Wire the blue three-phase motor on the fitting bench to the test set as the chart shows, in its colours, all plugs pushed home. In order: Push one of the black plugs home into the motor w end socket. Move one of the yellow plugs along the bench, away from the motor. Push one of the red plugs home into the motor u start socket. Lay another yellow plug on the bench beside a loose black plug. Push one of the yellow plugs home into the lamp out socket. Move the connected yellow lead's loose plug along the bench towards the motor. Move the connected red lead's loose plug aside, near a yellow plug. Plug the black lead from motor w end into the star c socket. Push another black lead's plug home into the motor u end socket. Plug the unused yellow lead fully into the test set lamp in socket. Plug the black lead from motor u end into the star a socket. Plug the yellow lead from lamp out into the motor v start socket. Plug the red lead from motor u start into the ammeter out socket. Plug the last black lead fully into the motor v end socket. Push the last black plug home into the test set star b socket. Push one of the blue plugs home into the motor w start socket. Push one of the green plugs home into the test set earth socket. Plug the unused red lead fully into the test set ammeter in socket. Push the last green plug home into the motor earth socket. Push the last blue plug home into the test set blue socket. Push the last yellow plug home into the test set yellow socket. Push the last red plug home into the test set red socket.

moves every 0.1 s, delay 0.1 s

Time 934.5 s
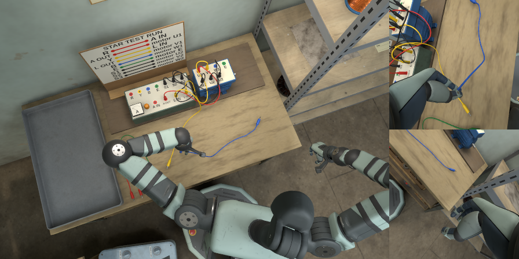C577 R626825294510594468468534589017t512519604i513560605m506536562r492534555e650712253 L490828300490586451483450415000t511464605i514458605m505463552r492463547e438739284

hold
L501500500
L502500500
hold
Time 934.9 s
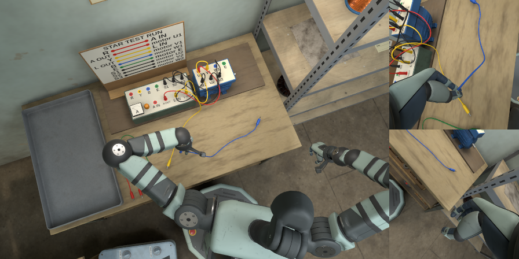C577 R626825294510594468468534589017t512519604i513560605m506536562r492534555e650712253 L490828301489587451483450415000t511464605i514458605m505463552r492463547e438739284

hold
hold
L500504497501500499500
L501510496502500499500
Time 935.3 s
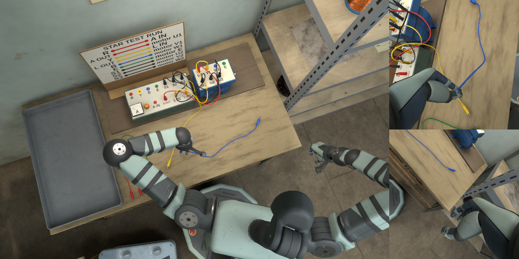C577 R626825294510594468468534589017t512519604i513560605m506536562r492534555e650712253 L491828301490587451482450415000t511464605i514458605m505463552r492463547e438739285

L503516496504500499500
L506520496505500499500
L508521497505500499500
L509521499505500499500e507512512
